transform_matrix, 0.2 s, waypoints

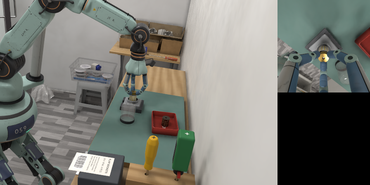R 468 239 98, 1 0 -100, 65 -76 0, 20, tips 0 -18 145, 16 9 145, -16 9 145. Base. Camera 980 -694 606, -42 80 -43, 85 51 12
matrix: 0.757 0.653 0.005 0.468 0.654 -0.757 -0.001 0.239 0.003 0.004 -1.000 0.098; gripper: 0.020; thumb: 0.000 -0.018 0.145; index: 0.016 0.009 0.145; middle: -0.016 0.009 0.145
base: 0.000 0.000 0.000

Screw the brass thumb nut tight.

matrix: 0.967 0.255 0.006 0.468 0.255 -0.967 0.001 0.239 0.006 0.001 -1.000 0.099; gripper: 0.005; thumb: 0.000 -0.009 0.141; index: 0.003 0.002 0.138; middle: -0.005 0.000 0.139
